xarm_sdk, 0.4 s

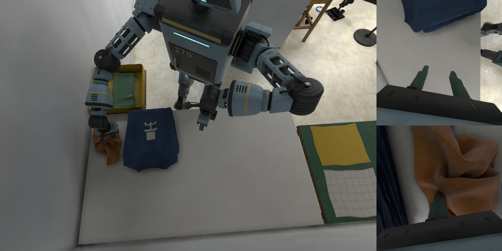R 573 -287 37, 0 0 -100, 66 -75 0, 0. L 355 194 289, 13 1 -99, -98 -11 -13, 52. Base. Camera 679 267 1114, -32 -15 -94, -45 89 1
right.set_servo_cartesian([573.4, -286.9, 37.0, 179.9, -0.2, 41.2])
right.set_gripper_position(0)
left.set_servo_cartesian([354.5, 193.5, 289.4, -172.5, -0.1, -83.4])
left.set_gripper_position(402)
base.move(0.0, 0.0, 0.0)

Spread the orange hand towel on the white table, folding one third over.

right.set_servo_cartesian([571.2, -285.5, 43.3, 179.5, 0.1, 41.7])
left.set_servo_cartesian([354.9, 193.3, 289.5, -172.5, -0.1, -83.4])
